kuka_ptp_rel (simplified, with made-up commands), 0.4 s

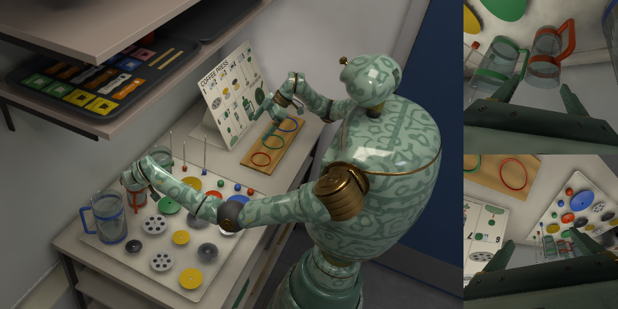R joints 40 33 -28 134 103 -134 69, 415 -146 228, 39 32 -86, -65 76 0, 110. L joints 54 11 -6 55 60 -83 -13, 704 230 138, 55 -37 -74, 56 83 0, 82. Torso joints 393. Base. Camera 5 1010 1165, 30 -68 -66, -89 -46 6

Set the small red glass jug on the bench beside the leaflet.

L: PTP_REL {A1 0.84, A2 -0.52, A3 -0.39, A4 -3.57, A5 -0.83, A6 3.06, A7 -2.44}
